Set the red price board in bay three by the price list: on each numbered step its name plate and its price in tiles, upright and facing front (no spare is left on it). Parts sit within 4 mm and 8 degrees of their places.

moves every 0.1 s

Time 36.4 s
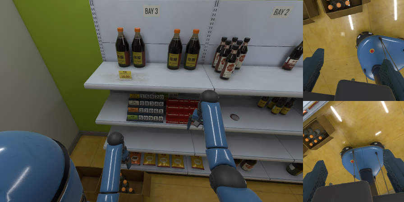C539 R564651369500600500589500454094e560616293 L457700349500600500589500455094e459660272 E527539

R500500500500500500460
R497505499502498501460
R493514499505495502460 L499499499
R487525497509490502460 L498499498
R480534494513486503460 L498500497500499500500
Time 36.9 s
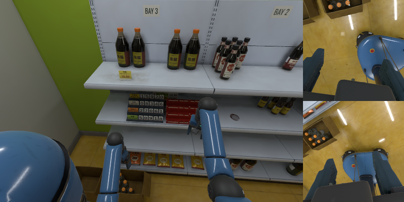C539 R560659368497599510593507465054e559623288 L457700349500600500589500455094e459660271 E527539

R474539488517483504460 L497500496
R470538481521481505472 L497500495500499500500
R468532473523480504500 L497500495500499500500
R468523466524480503500 L497500495500499500500
R469511459524481503500 L497500496500498500500
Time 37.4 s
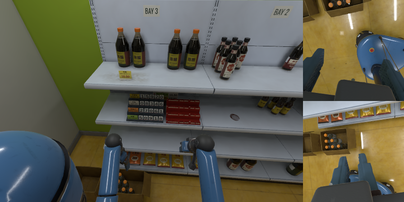C539 R543676354480587545598519507018e556650257 L455701347500600499590500457094e459660269 E527539

R470500454524482502500 L497500496
R473490451524485502500 L497499496500499500500
R477481450523487502500 L496499496500499500500
R481474451521489501500 L497500496500499500500
R484469453520490500500 L497501496500499500500
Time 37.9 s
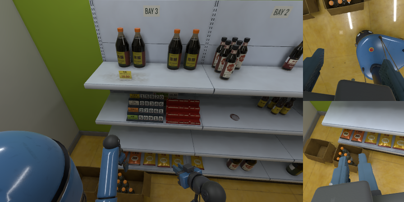C539 R531667327463561570592511539018e555660215 L454701345500600500591499459094e459660268 E527539

R487467457518492500500 L497500496500499500500
R490468462516494501500 L497500496500499500500
R493472470513496501500 L498500497
R496478479509497500500 L499500499500499500500
R497487488505498500500 L499500500
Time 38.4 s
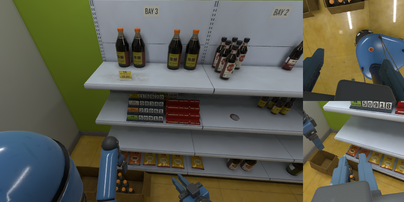C539 R527652310457543579588500548018e557657190 L452701343501600500592499461094e459660266 E527539

R499495496
L500500500
hold
hold
R500502500 L500501500
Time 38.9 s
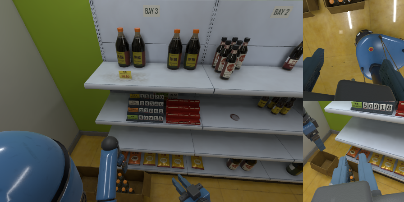C539 R527651309456542579588500548018e557656188 L452701343501600500592499461094e459660265 E527539

R500506500e500506500 L500505500e500506500
R500511500e500512500 L500511500e500512500
R500516500e500518500 L500516500e500517500
R500520500e500520499 L500521500e500520500
R500525500e500520498 L500525500e500521499
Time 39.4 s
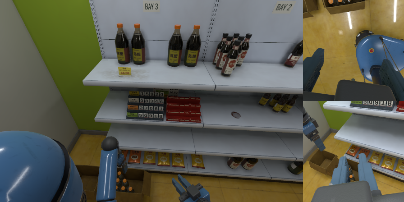C539 R527652309456542579588500548018e557655188 L452702343501600500592499461094e459659265 E527539

R500524500e500520498 L500524500e500520499
R500521500e500520499 L500521500e500520500
R500520500e500520500 L500519499e500520500
R500520500e500520500 L500519500e500520500
R500520500e500520499 L500520500e500520500
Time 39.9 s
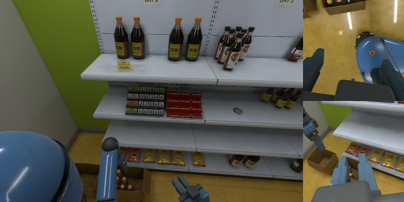C539 R527653309456542579588500548018e557655188 L452702343501600500592499461094e459659265 E527539

R500519500e500520500 L500519500e500520500
R500519500e500520500 L500520500e500520500
R500520500e500520500 L500521500e500520500
R500519500e500520500 L500519500e500520500
R500519500e500520500 L500518500e500520500
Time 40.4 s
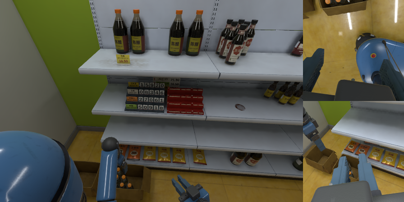C539 R527653309456542579588500548018e557655188 L452702343501600500592499461094e459659265 E527539

R500519500e500520500 L500519500e500520500
R500520500e500520499 L500520500e500520500
R500520500e500520499 L500520500e500520500
R500518500e500520500 L500518500e500520500
R500518500e500520500 L500518500e500520500
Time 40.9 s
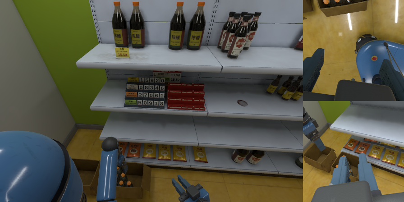C539 R527653309456542579588500548018e557655188 L452702343501600500592499461094e459659265 E527539

R500518500e500520500 L500518500e500520500
R500515500e500520501 L500515499e500520501
R500509500e500516502 L500509500e500516501
R500504500e500508501 L500504500
hold
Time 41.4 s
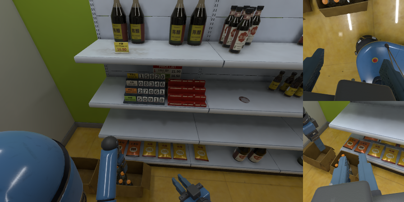C539 R527651309456542579588500548018e557657189 L452700343500600500592499461094e459660266 E527539

hold
B501499500
B504498502
R500500500 B509495504
B514492505
B518489507
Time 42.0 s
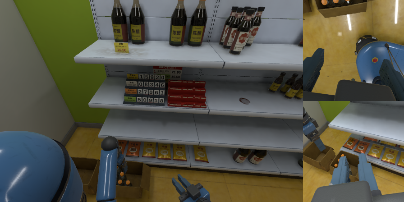C539 R527651309456542579588500548018e558657189 L453701343501600500592499461094e460660266 E527539

B523487509
B527485511
B530483513
B534481514
B537479515
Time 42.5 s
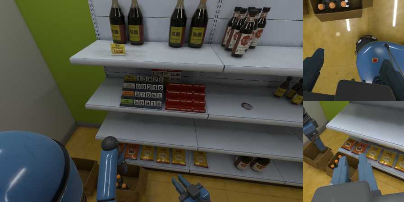C539 R527651309456542579588500548018e558657189 L453701343501600500592499461094e460660266 E527539

B540478516
B542477517
B543476518
B543475518
B544475518
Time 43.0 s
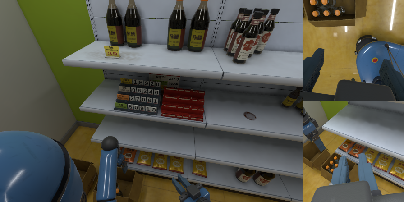C539 R527651309456542579588500548018e557656189 L452701343501600500592499461094e459660265 E527539

B544476518
B544476518
B543476517
B541477516
B538479516
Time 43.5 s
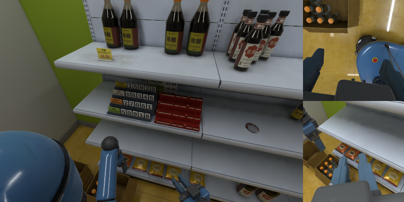C539 R526651309456542579588500548018e557656188 L452701343500600500592499461094e459660265 E527539

B535480515
B532481513
B529484511
B524486510
B520488509
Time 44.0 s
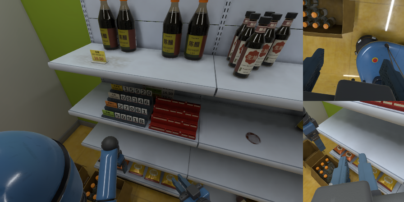C539 R526651309456542579588500548018e557656188 L452701343500600499592499461094e459660265 E527539

B516491507
B511494504
B506496502
B503499502
B505500506
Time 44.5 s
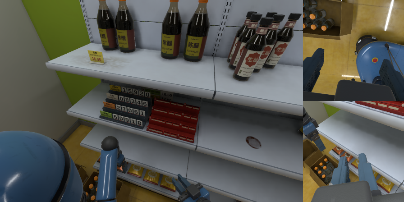C539 R526651309456542579588500548018e557656189 L452701343500600500592499461094e459660265 E527539

B511499513
B519497520
B526497527
B531496533
B535496538
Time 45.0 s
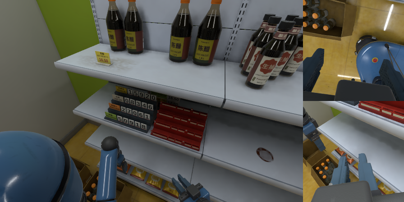C539 R526651309456542579588500548018e557656189 L452701343500600500592499461094e459660266 E527539

B537496542
B540496544
B541496545
B541496545
B539496543
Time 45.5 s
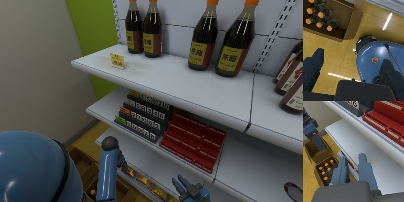C539 R526651309456542579588500548018e557656189 L452701343500600500592499461094e459660265 E527539

B537496540
B533497537
B528497532
B522497525
B516498518
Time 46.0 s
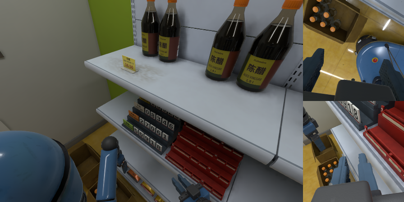C539 R526652309456543579588500548018e557656188 L452701343501600499592499461094e459660265 E527539

B510499511
hold
hold
hold
hold
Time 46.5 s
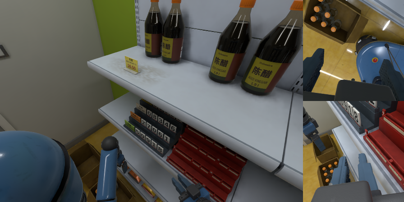C539 R527651309456542579588500548018e557657189 L452701343501600500592499461094e459660266 E527539

hold
hold
E489509
E467527
E446544
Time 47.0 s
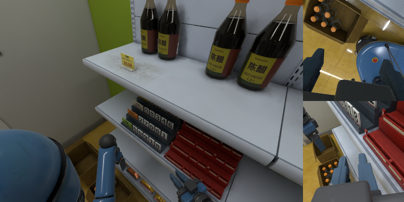C541 R523651311453542577585500552018e559656192 L447700341501600500594499465094e458659264 E525541

E442547
E458534
hold
hold
hold
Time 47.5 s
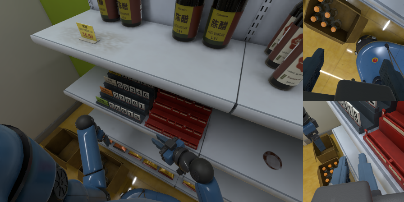C551 R505647315438542566573500569018e565652206 L425696329501600500599499485094e451656256 E513551

hold
hold
hold
R501499505497501503500
R503497511494503507500
R505495518491504511500
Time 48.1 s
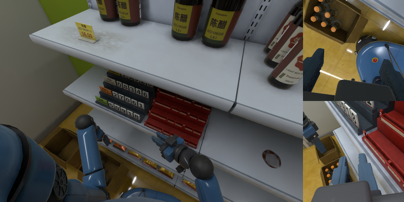C551 R506646318437542565574507567018e564653209 L425696329501600500599499485094e451656256 E513551

R507493523488504514500
R511489528486505517500
R516484531485505519500
R521479531485504520500
R525475530485504520500
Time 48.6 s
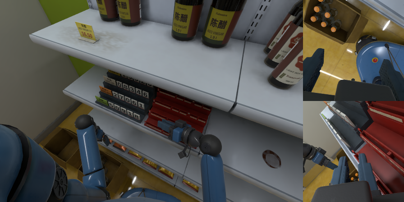C551 R513639333429536560569547554018e557656227 L425696329501600500599499485094e451656256 E513551

R530473528486504520500
R535471526486503521500
R539470523486502521500
R542471520487502520500
R545473517486502519500
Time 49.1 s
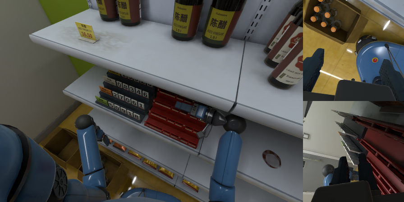C551 R533623346420522556546583533018e562654249 L425696329501600500599499485094e451656256 E513551

R547476514485502518500
R549478511485502518500
R549478509486501518500
R544477507488501516500
R538476504490500514500
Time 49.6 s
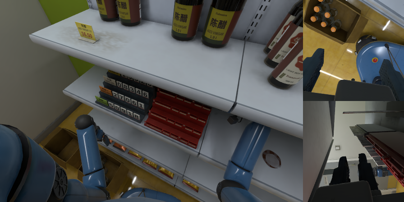C551 R559611352416509553515599507018e575648263 L425696329501600500599499485094e451656256 E513551

R528479501493499510500
R518484501496500507500
R508491500
R502497500500500501500
R500499500
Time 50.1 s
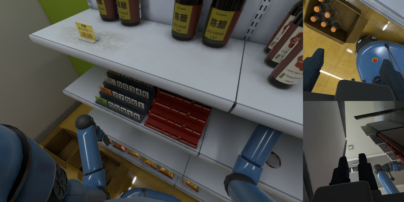C551 R568604353415503552503600499018e581645267 L425696329501600500599499485094e451656256 E513551

hold
R499501500
R494508503500501498500
R488515507500501495500
R478522511501500492500
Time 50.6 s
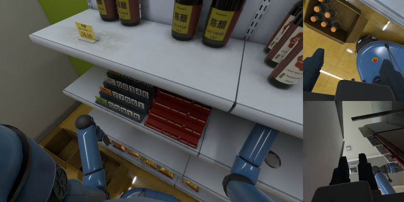C551 R566607354415506553507600499018e579646266 L425696329501600500599499485094e451656256 E513551

R468525513502500489500
R458520513506498486500
R450514512509496485500
R446510509511495485500
R444507506512494485500
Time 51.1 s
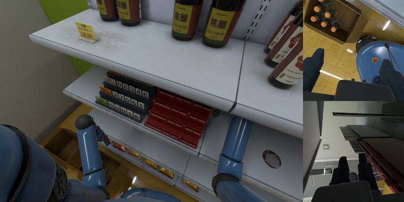C551 R542617361416521550531594513018e569647267 L425696329501600500599499485094e451656256 E513551

R444506503513493485500
R445507500514492485500
R445506499515492486500
R444504498516492485500
R444503497517492485500
